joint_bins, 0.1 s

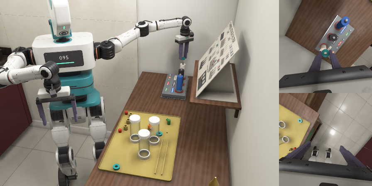R joints 95 7 -74 69 -91 107 -117, 508 -15 252, 0 0 -100, 0 -100 0, 128. L joints 75 131 -82 42 100 -95 -68, -138 785 215, 1 -1 -100, 34 -94 1, 32. Torso joints 387. Base. Camera 1506 192 985, -84 14 -53, 17 99 -1

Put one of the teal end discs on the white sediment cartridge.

128 128 128 128 128 128 128 255 132 126 125 125 127 130 126 37 128 128 128 128
